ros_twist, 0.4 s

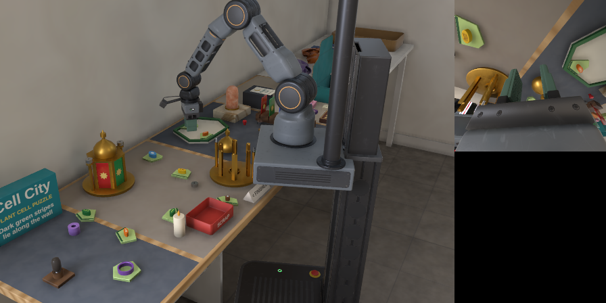R 452 -155 932, 0 -1 -100, 37 -93 1, 36. Base. Camera 79 1552 1693, 12 -89 -45, -99 -14 0

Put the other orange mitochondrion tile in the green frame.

twist: {linear: {x: 0.045, y: 0.287, z: 0.018}, angular: {x: 0.00, y: 0.00, z: -0.78}}
gripper: {position: 0.036}
cmd_vel: {linear: {x: 0.000, y: 0.000}, angular: {z: 0.000}}
